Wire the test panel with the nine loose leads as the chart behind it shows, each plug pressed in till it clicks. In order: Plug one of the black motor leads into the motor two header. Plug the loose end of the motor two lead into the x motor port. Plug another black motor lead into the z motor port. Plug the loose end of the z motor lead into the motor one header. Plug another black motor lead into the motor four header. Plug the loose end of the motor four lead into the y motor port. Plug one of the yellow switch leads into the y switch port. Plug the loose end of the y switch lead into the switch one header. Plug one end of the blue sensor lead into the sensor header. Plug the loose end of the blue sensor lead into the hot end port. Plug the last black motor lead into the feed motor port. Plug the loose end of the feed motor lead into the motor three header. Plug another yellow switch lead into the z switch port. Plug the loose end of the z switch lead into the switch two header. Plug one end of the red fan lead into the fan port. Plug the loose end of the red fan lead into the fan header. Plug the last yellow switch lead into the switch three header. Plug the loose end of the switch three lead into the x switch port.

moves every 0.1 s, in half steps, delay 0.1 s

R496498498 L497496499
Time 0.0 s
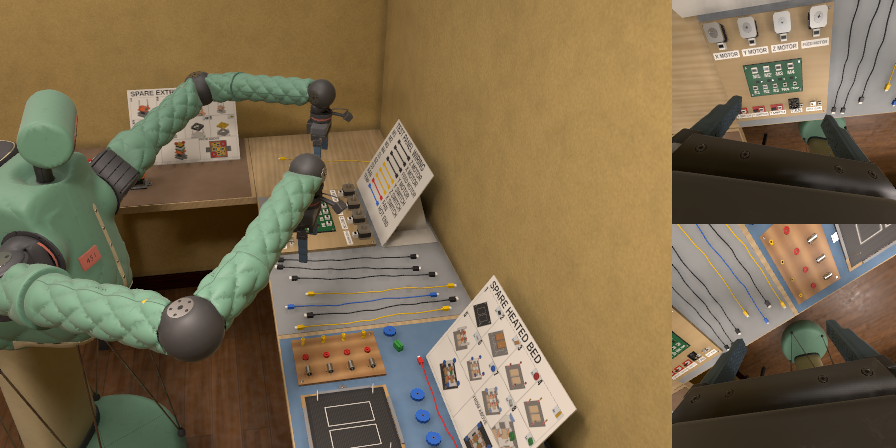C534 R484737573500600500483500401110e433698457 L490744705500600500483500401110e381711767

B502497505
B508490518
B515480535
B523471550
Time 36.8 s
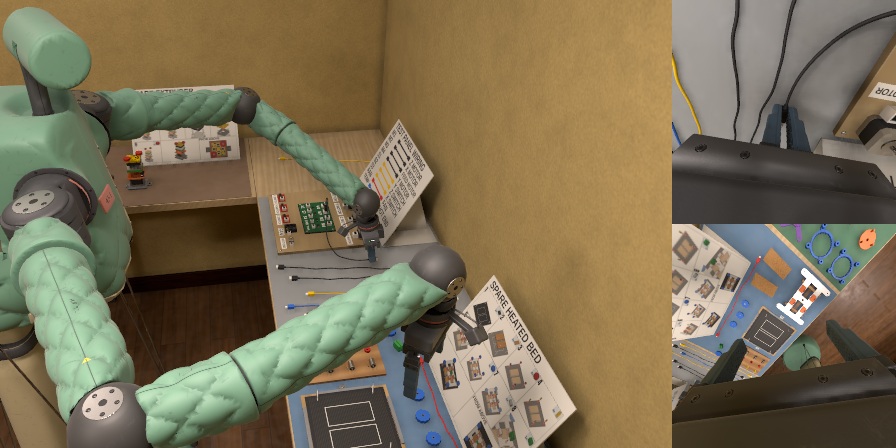C534 R539706441500600500451500413110e428665379 L531807652514599502485500599009e425703714

hold
hold
L498496501
hold
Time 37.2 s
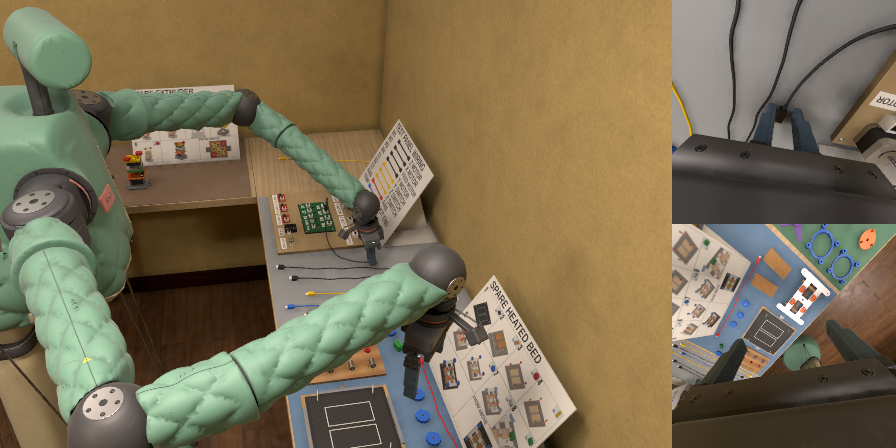C534 R539706441500600500451500413110e428665379 L531809652513599503480500598023e425704714

hold
L497494502
L496480500
L494464501500500496503
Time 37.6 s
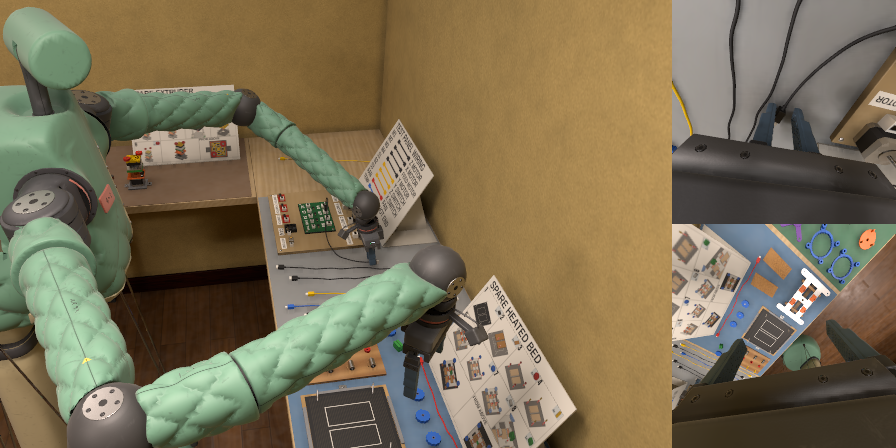C534 R539706441500600500451500413110e428665379 L531809652513599503481500598023e425704714

L487456501504500479500
L480456502507500461500e465480535
L477468500511500447500e459486536
L478480502511500440500
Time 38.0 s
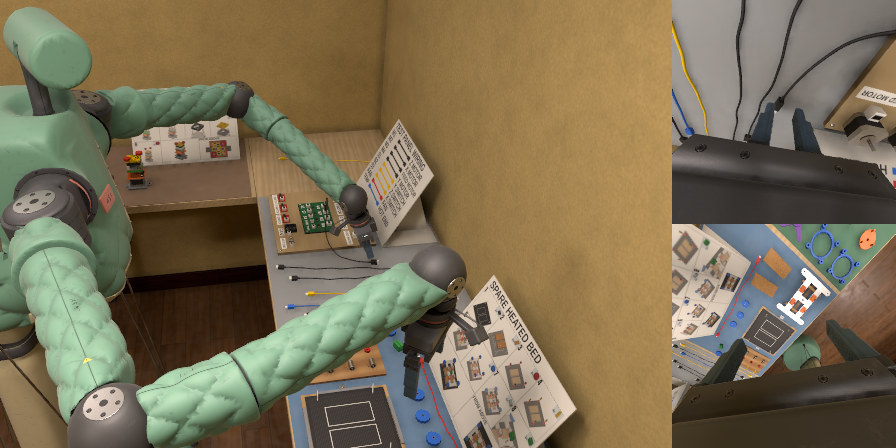C534 R539706441500600500451500413110e428665379 L529800652532595507480500598026e419700719

L477490497511500440500
L478488499511500440500
L478488499510500446500
L476490498508500454500
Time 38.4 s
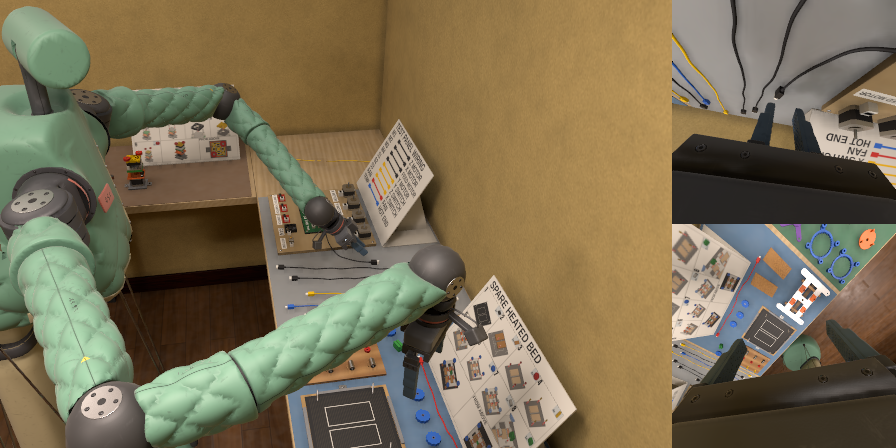C534 R539706440500600500451500413110e428665379 L524798652568572514480499598026e407705726

L479490500507500468500
L487494501503500485500
L497496502501500495500
hold
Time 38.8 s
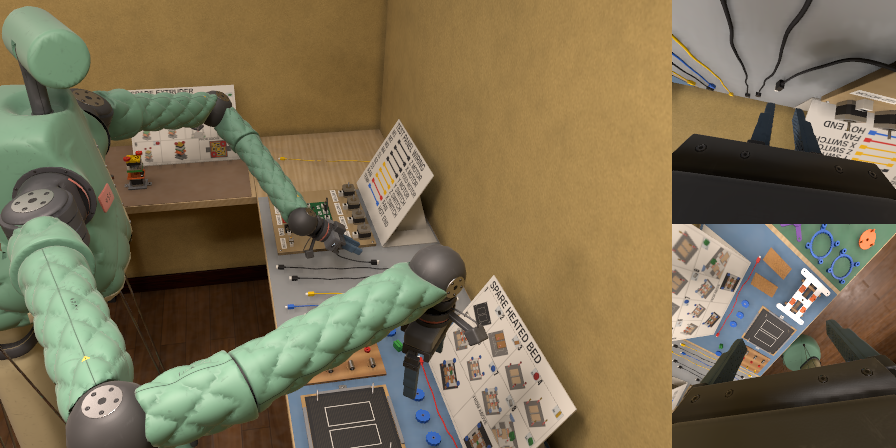C534 R539706441500600500451500413110e428665379 L521796651580558516480500598026e400712728

L498500501
L504502502500504500500
L514508504500512500500
L526514505500524500500
